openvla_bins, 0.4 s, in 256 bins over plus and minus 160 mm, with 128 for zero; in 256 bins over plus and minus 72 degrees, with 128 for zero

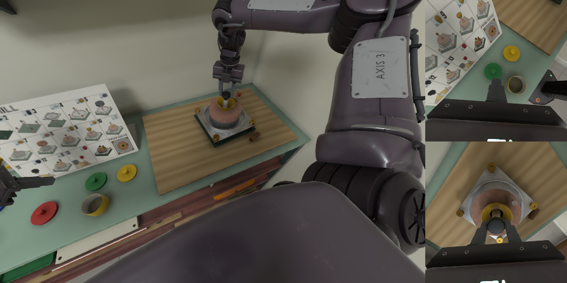R 60 -207 610, 0 57 82, 95 26 -18, 39. L -499 120 429, 26 16 95, 84 44 -31, 0. Base. Head -27 54. Camera 1437, 0 -58 -82

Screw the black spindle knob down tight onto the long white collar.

128 128 128 128 176 195 68 128 128 128 128 128 128 0 128 128 128 128 128
